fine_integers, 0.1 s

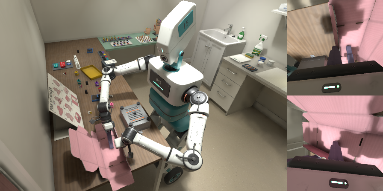R 492 39 16, 8 51 -86, -10 -85 -51, 0. L 432 97 57, -6 -41 -91, 99 -13 -1, 0. Base. Camera 675 641 953, -43 -64 -64, -85 52 5
49204,3895,1616,-25980,1580,-716,0,43162,9694,5702,21259,18710,-4643,0,0,0,0

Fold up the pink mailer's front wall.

48693,3806,178,-26155,1583,-414,0,45363,9665,4214,20747,18461,-5135,0,-1,6,2
